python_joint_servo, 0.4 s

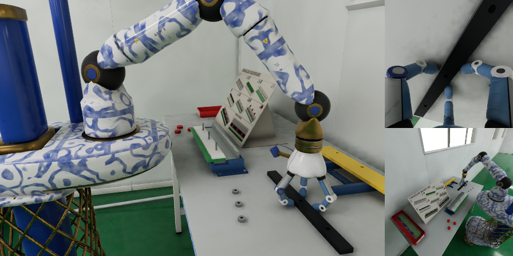R joints 26 56 1 87 -2 37 -23, 530 -226 3, 0 0 -100, 100 -3 0, 50, tips 0 -33 134, 29 16 134, -29 16 134. Torso joints 576. Base. Camera 165 -772 406, 16 94 -30, 98 -18 -4
arm.servo_j([0.456, 0.981, 0.015, 1.523, -0.028, 0.638, -0.400])
arm.gripper.move(0.050)
arm.move_thumb(0.000, -0.033, 0.134)
arm.move_index(0.029, 0.016, 0.134)
arm.move_middle(-0.029, 0.016, 0.134)
torso.move(0.576)
base.move(0.000, 0.000, 0.000)

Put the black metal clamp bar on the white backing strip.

arm.servo_j([0.455, 0.987, 0.015, 1.519, -0.028, 0.635, -0.399])
arm.gripper.move(0.051)
arm.move_index(0.029, 0.017, 0.134)
